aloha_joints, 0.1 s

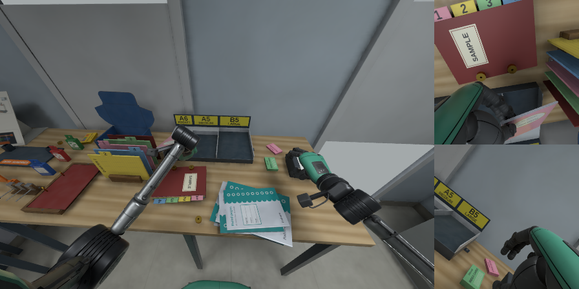R joints -18 49 -1 129 0 -28 46, 477 -251 999, 62 10 -78, 77 13 63, 42, tips 15 18 124, 24 75 126, 7 75 125, -10 40 66, -21 39 59. L joints 29 13 -29 103 -8 -96 -123, 568 199 1004, 85 48 -22, 16 17 97, 0, tips 15 -38 124, 24 -52 125, 7 -54 124, -10 -43 56, -22 -42 51. Torso joints 338. Base. Head 3 38. Camera 105 4 1404, 76 4 -65, 5 -100 0
[0.509, 0.227, -0.503, 1.796, -0.141, -1.669, -2.151, 0.00, 0.015, -0.038, 0.124, 0.024, -0.052, 0.125, 0.007, -0.054, 0.124, -0.010, -0.043, 0.056, -0.022, -0.042, 0.051, -0.321, 0.863, -0.017, 2.256, 0.001, -0.488, 0.811, 0.43, 0.015, 0.018, 0.124, 0.024, 0.075, 0.126, 0.007, 0.075, 0.125, -0.010, 0.040, 0.066, -0.021, 0.039, 0.059, 0.338, 0.000, 0.000, 0.000, 0.052, 0.663]

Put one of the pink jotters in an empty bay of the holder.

[0.583, 0.204, -0.443, 1.702, -0.019, -1.707, -2.187, 0.00, 0.017, -0.051, 0.119, 0.022, -0.045, 0.122, 0.006, -0.049, 0.122, -0.010, -0.043, 0.056, -0.022, -0.042, 0.051, -0.321, 0.863, -0.016, 2.256, 0.001, -0.487, 0.811, 0.44, 0.015, 0.018, 0.124, 0.024, 0.075, 0.125, 0.007, 0.075, 0.125, -0.010, 0.040, 0.066, -0.021, 0.039, 0.059, 0.338, 0.000, 0.000, 0.000, 0.055, 0.662]
